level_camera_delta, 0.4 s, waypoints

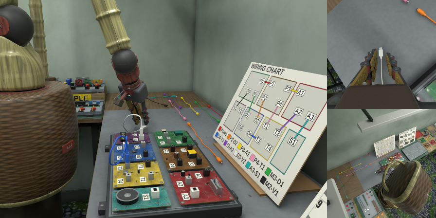R -81 311 1005, 15 85 50, 86 13 -49, 24. Base. Camera 1160, 0 26 97, 100 -1 0

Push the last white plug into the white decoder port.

R503525516499499501500 B500500500
